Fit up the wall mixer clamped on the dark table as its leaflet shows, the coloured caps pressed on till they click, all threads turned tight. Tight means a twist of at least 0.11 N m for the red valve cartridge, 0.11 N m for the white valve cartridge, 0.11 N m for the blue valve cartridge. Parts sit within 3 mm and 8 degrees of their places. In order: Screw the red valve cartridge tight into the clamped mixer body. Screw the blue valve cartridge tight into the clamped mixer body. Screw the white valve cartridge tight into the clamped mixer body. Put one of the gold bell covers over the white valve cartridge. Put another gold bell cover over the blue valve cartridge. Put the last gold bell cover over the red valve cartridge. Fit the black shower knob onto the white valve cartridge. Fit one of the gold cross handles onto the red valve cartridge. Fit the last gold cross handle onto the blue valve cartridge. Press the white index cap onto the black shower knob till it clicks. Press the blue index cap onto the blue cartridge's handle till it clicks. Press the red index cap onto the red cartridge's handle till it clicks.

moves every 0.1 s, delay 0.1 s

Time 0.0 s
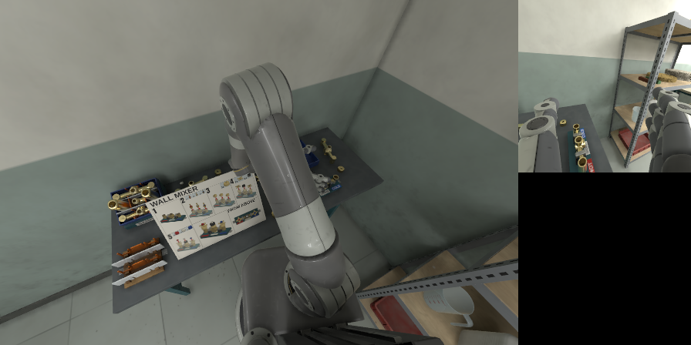C554 R552640360600507501501496400152t500408676i530590678m500590678r470590678e497546319

hold
Ri500503499r500503499
Ri500513494r500513494
Ri500520490r500520490
Ri500527483r500527483
Ri500521485r500521485
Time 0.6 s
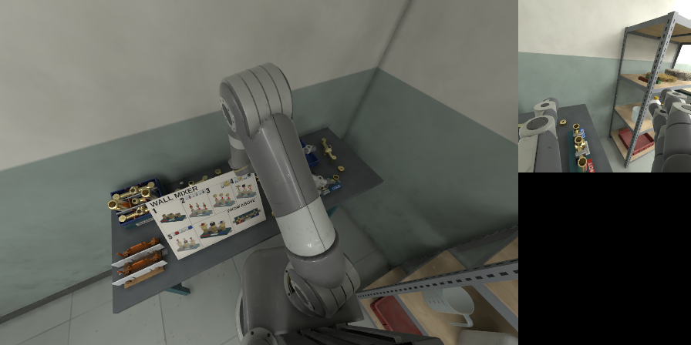C554 R552640360600507501501496400152t500408676i530606671m500590678r470606671e497546319

Ri500513489r500513489
Ri500507494r500507494
hold
Rt500501500m500499500
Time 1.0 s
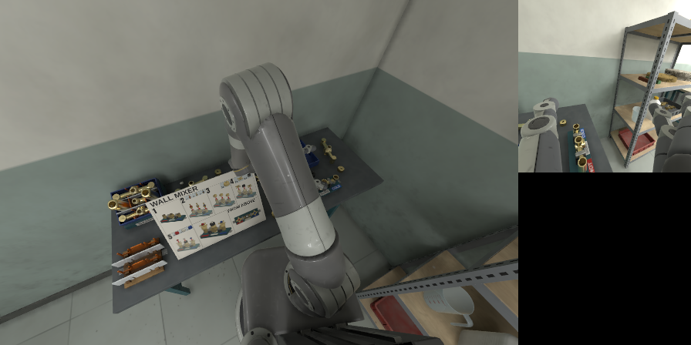C554 R552640360600507501501496400152t500407676i530624657m500590678r470624657e497546319

R500499500t500509500m500491500
R500498500t500512500m500488500
R500498500t500511499m500489499
Rt500509499m500490499
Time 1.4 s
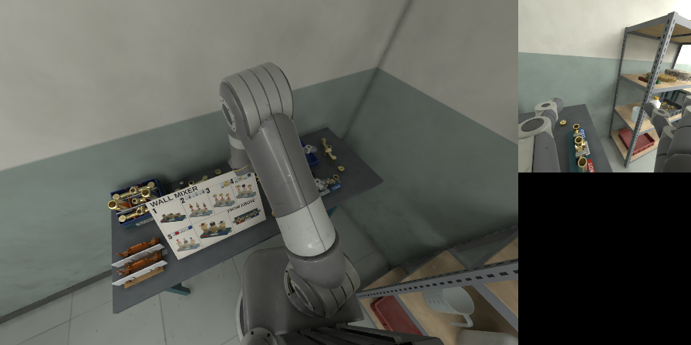C554 R552639360600507501501496400139t500417677i530625657m500579679r470625657e497546319

Rt500507500m500489500
Rt500507500m500488500
Rt500507500m500488500
Rt500507500m500488500
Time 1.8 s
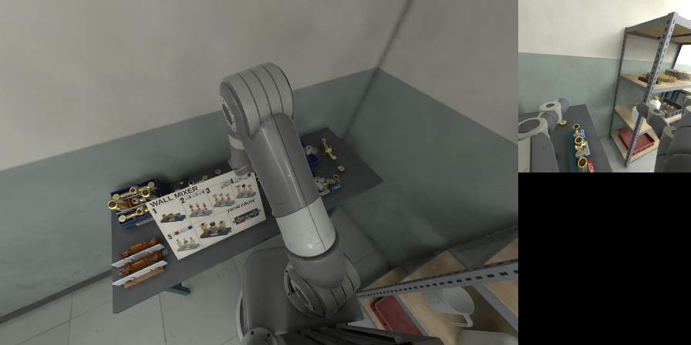C554 R552639360600507501501496400116t500426676i530625657m500566678r470625657e497546319

Rt500508500m500488500
Rt500508499m500488500
Rt500509500m500488500
Rt500509500m500488500
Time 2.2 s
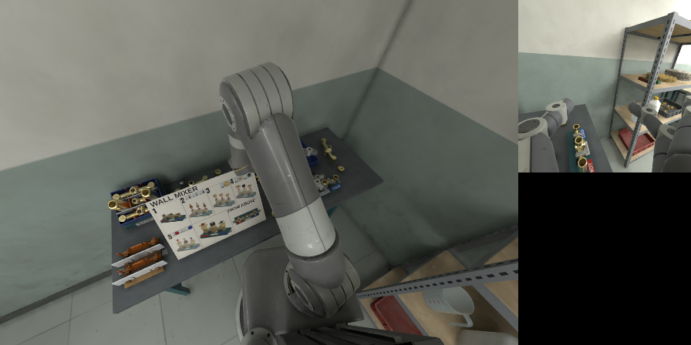C554 R552639360600507501501496400093t500435676i530625657m500551678r470625657e497546319

Rt500510500m500488500
Rt500510500m500488500
Rt500510500m500488500
Rt500510500m500488500
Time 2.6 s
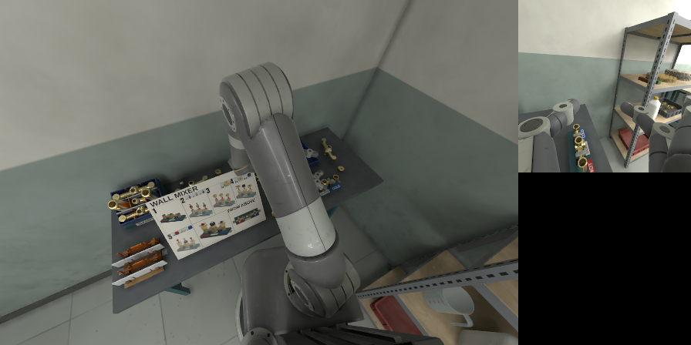C554 R552639360600507501501496400068t500445676i530625657m500536678r470625657e497546319

Rt500511500m500495500
Rt500512500m500495500
Rt500512500
Rt500512500
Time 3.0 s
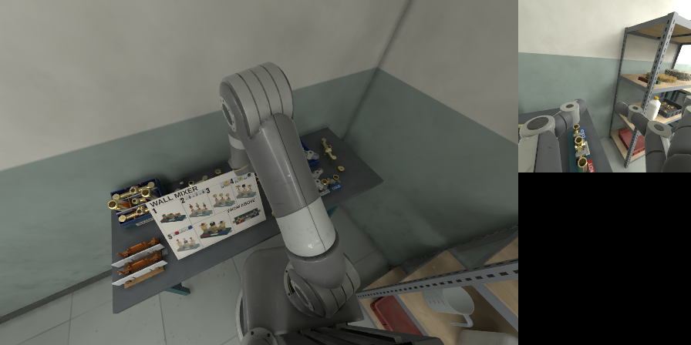C554 R552639360600507501501496400047t500458676i530625657m500528678r470625657e497546319

Rt500513500
Rt500505499i500498502m500491498r500498502
Rt500501500i500500501m500499500r500500501
Rt500505499m500495499
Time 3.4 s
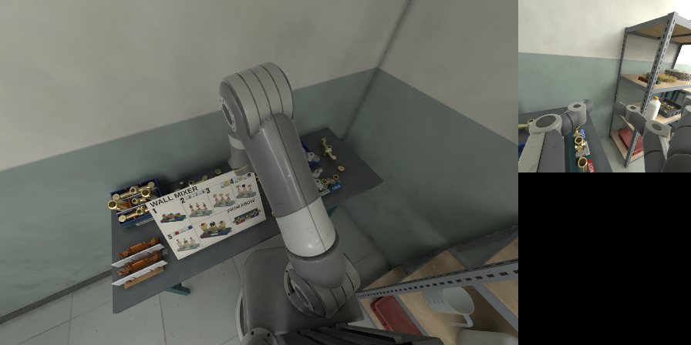C554 R552639360600507501501496400030t500469676i530624657m500522677r470624657e497546319

R502500499500501501500t500504500m500504501
R504502497500502503500
R507506495500503505500i500501499r500501499
R510509494501505507500
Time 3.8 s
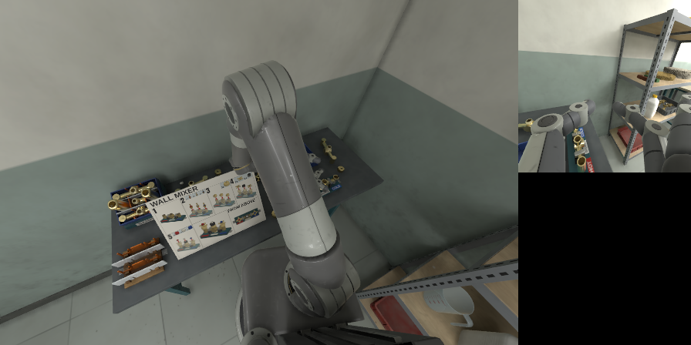C554 R553640359600510499499496400029t500472676i530624658m500525678r470624658e498545318

R513511491502507509500
R514514489502509512500e516491496
R514517487503510515500e518489494
R512519486505511517500
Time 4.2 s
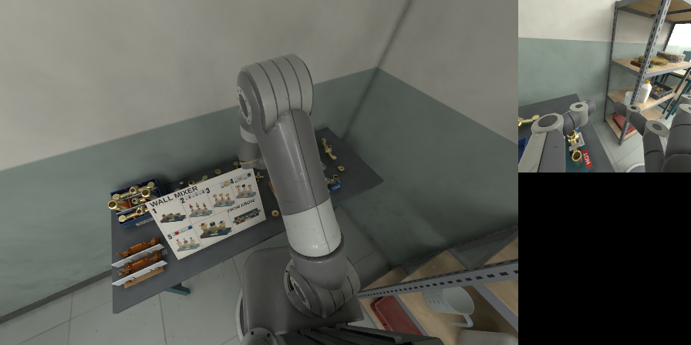C554 R559646355596525488488498401030t500472676i530623658m500525678r470623658e504542318

R511520485506513518500
R508521485508514519500
R504522487511515521500
R500521490513517521500
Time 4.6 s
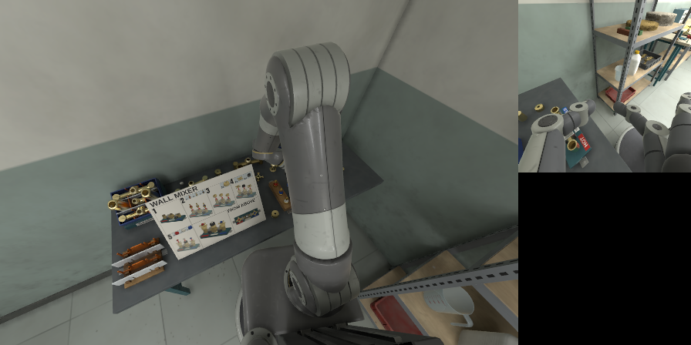C554 R562656348582551475468504405030t500472676i530623658m500525678r470623658e514537315

R498519494514518521500
R495516499516518521500
R493512504518518520500
R493508509519518518500
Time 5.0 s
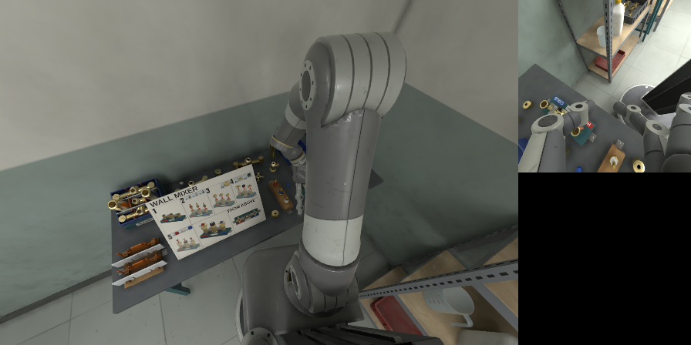C554 R560665346554579472442511420030t500472676i530623658m500525678r470623658e526532308

R495504514520518516500
R496500518520518515500
R499496520520518513500
R502493521519517511500
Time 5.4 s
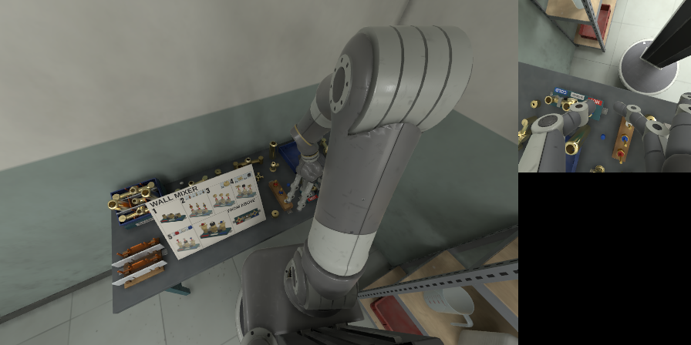C554 R557667353528595487419516444030t500472676i530623658m500525678r470623658e532527299

R504491520517515509500
R506490519516513507500
R507490516514512506500
R506490513511510505500
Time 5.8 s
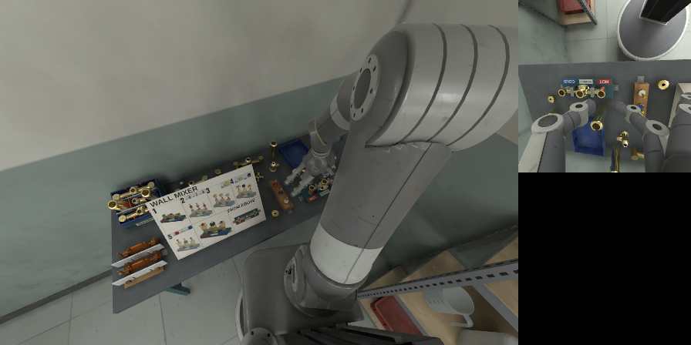C554 R559663363516598507407517469030t500472676i530623658m500525678r470623658e535525290

R506492511508507503500
R504495507506504502500
R502497503503502501500
hold
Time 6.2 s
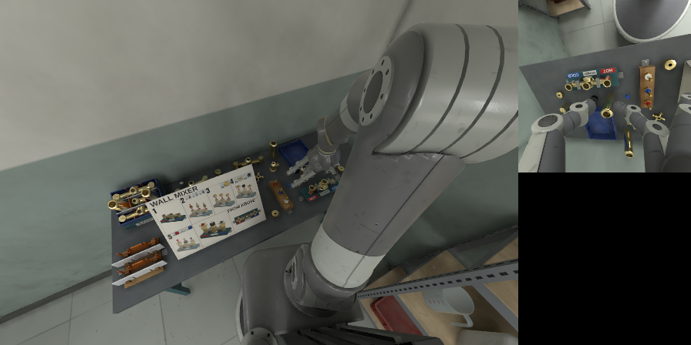C554 R561660367513598517403516481030t500472676i530623658m500525678r470623658e536524286

hold
hold
R500502500e503502499
R500507500e504507499
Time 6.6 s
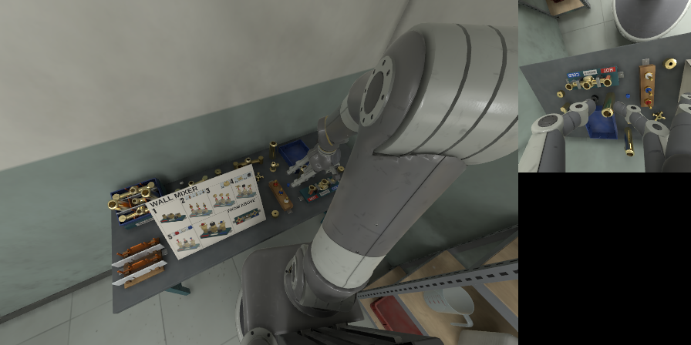C554 R561660367513598517403516480030t500472676i530623658m500525678r470623658e536524286

R500515500e501515500
R500522500e500520501
R500525500e501522502
R501523500e500521501
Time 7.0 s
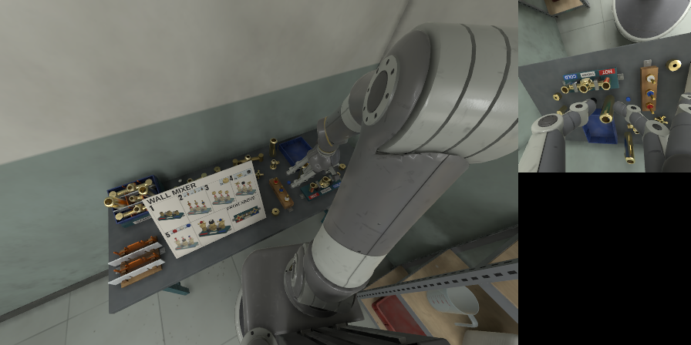C554 R561661367513598517403516481030t500472676i530623658m500525678r470623658e537523286

R500518500e499520497
R499509500e499514495
hold
hold
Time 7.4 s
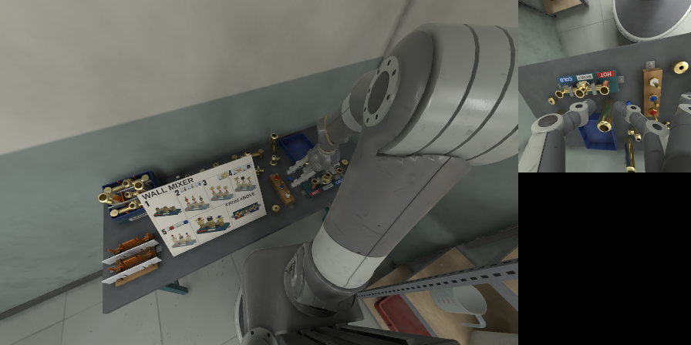C554 R561659367513598517403516481030t500472676i530623658m500525678r470623658e537523286

hold
hold
hold
R501497500502500501500
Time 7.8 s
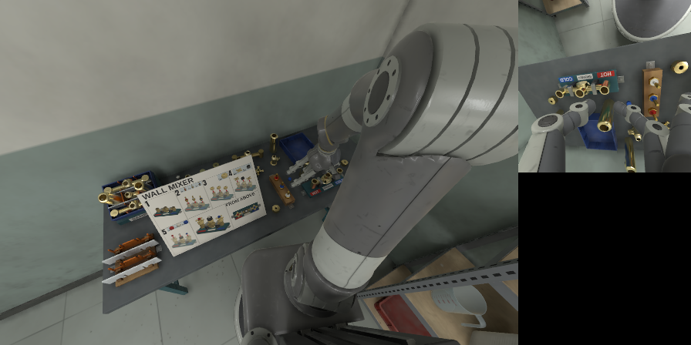C554 R561660367513598517403516481030t500472676i530623658m500525678r470623658e537524286

R503494500504500502500
R506492500506500505500
R510491501509499508500t500504500m500496500
R513491501510499509500t500505500m500495500
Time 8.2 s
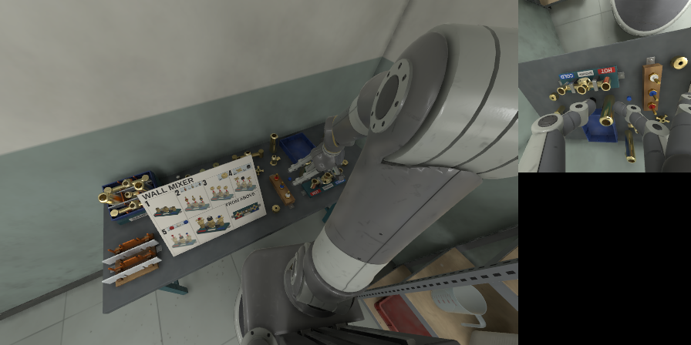C554 R563657367507597524402512481030t500472676i530623658m500525678r470623658e537523282

R513492502510500508500t500501500m500499500
R511495502509500506500t500508498i500499500m500488496r500499500
R509500502506499504500t500502500i500501499m500498500r500501499
R506504501503499502500t500507498i500501499m500490497r500501499
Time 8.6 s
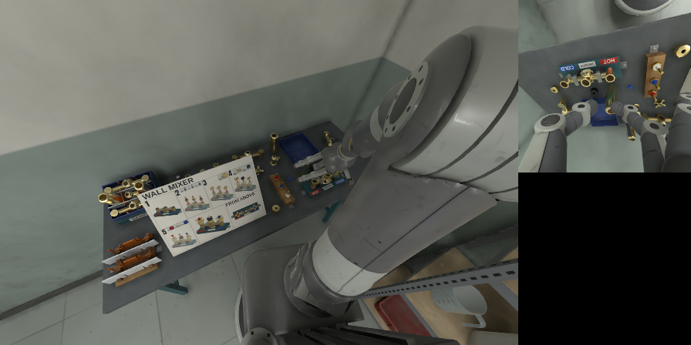C554 R568654368497593537402504482016t500478675i530621660m500517676r470621660e538522278

R502506501t500499501m500504502
R499504500i500505496r500505496
R499502500m500505502
Ri500503497r500503497
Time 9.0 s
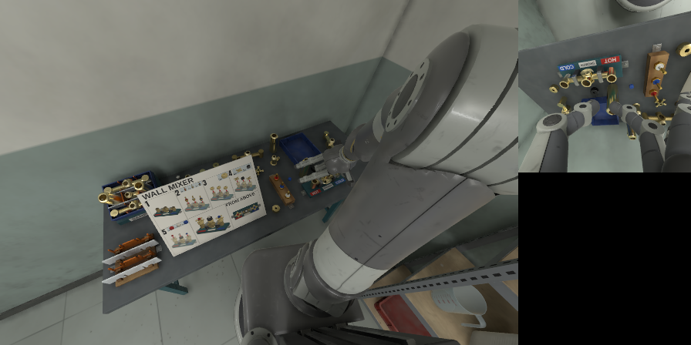C554 R569656368496592539402503481017t500479676i530623659m500519678r470623659e540523279

hold
hold
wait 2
R495499501499502501500
R489499503498504501500
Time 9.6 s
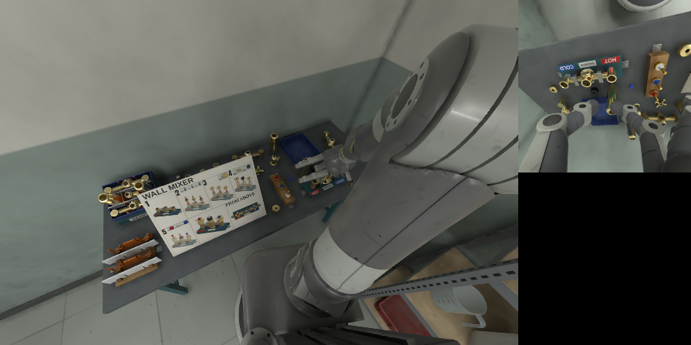C554 R569656369496592539402503481018t500478676i530625657m500520678r470625657e540523279

R479504507496508502500
R471510510495511503500
R467513511494513504500
R467514510493515505500
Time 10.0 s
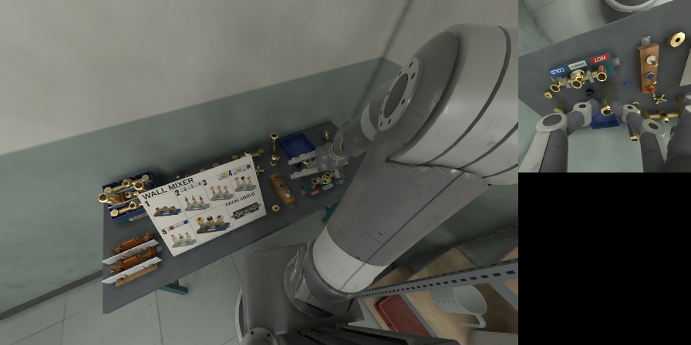C554 R560658371497594534400500493018t500478676i530625657m500520678r470625657e539523282

R468513509493516505500
R469513510494516505500
R470513509493516505500
R471513509493516504500
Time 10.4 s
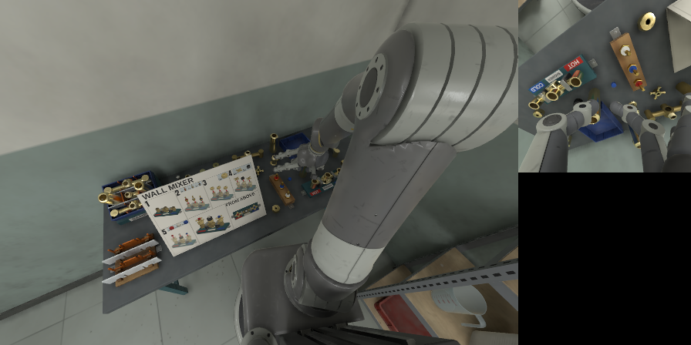C554 R546664376497597525402493516018t500478676i530625657m500520678r470625657e537525292

R470513510492516504500
R469513510492515504500
R470513510492514503500
R472513509492513502500
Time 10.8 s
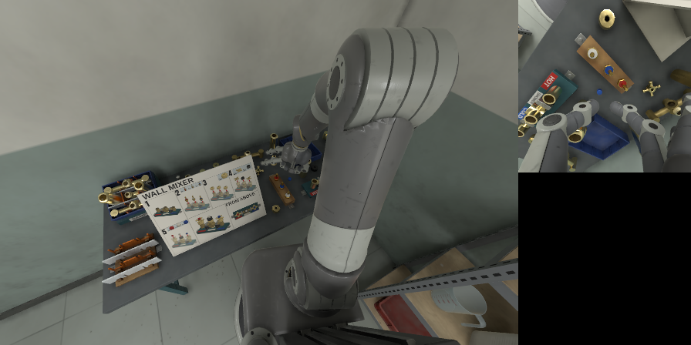C554 R533670380496599514409491541018t500478676i530625657m500520678r470625657e532529303

R476512507494510502500
R481510506495507501500
R489508503497504501500
R495507502
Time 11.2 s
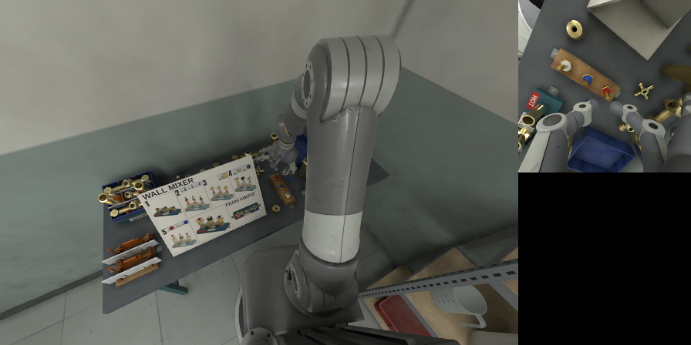C554 R522675383495600504417494556018t500478676i530625657m500520678r470625657e526534313

R499505500
R500502500500500500500
hold
hold
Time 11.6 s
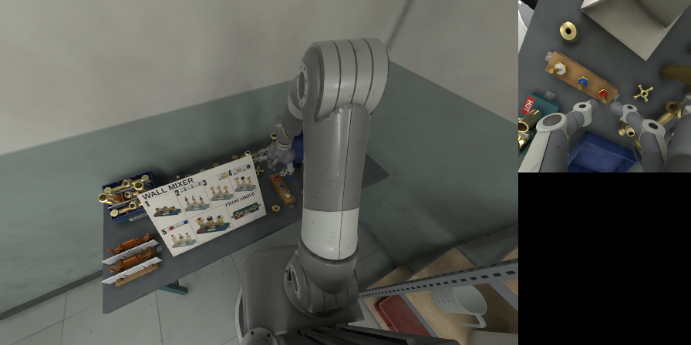C554 R521678384495600503418494557018t500478676i530625657m500520678r470625657e526535315

hold
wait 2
R500503500
R500506500
R500511501
